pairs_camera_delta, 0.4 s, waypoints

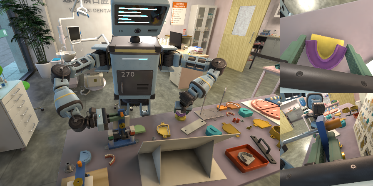R -94 116 719, 95 -14 26, 29 56 -77, 11. L 305 144 1049, 6 54 84, 99 10 -13, 76. Base. Camera 678, 2 -88 -48

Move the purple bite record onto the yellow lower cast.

R: position x=+0 y=+0 z=+0 rotation rx=-0.1 ry=+0.0 rz=+0.0 grip=-1 | L: position x=+5 y=+10 z=+5 rotation rx=-0.2 ry=-0.1 rz=-0.3 grip=-1 | base forward=+0 left=+0 turn_left=+0.0
